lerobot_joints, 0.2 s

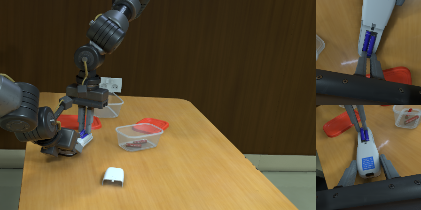R joints 27 34 -76 83 -29 10 -161, 361 -65 18, 0 84 -55, 100 0 0, 53. L joints 59 6 -109 91 -68 -31 -97, 355 55 31, 0 1 -100, -100 0 0, 10. Torso joints 838. Camera 825 -1073 474, -22 94 -28, 96 26 11
{"right_j1.pos": 27.3, "right_j2.pos": 33.6, "right_j3.pos": -75.9, "right_j4.pos": 82.6, "right_j5.pos": -29.1, "right_j6.pos": 9.9, "right_j7.pos": -161.2, "right_grip.pos": 48, "left_j1.pos": 58.7, "left_j2.pos": 6.4, "left_j3.pos": -109.0, "left_j4.pos": 90.6, "left_j5.pos": -67.8, "left_j6.pos": -31.3, "left_j7.pos": -96.7, "left_grip.pos": 9, "t1.pos": 838.1}

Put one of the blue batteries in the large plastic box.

{"right_j1.pos": 27.3, "right_j2.pos": 33.6, "right_j3.pos": -75.9, "right_j4.pos": 82.5, "right_j5.pos": -29.1, "right_j6.pos": 10.1, "right_j7.pos": -161.2, "right_grip.pos": 39, "left_j1.pos": 59.7, "left_j2.pos": 7.1, "left_j3.pos": -108.5, "left_j4.pos": 92.8, "left_j5.pos": -69.3, "left_j6.pos": -31.1, "left_j7.pos": -95.0, "left_grip.pos": 6, "t1.pos": 838.1}
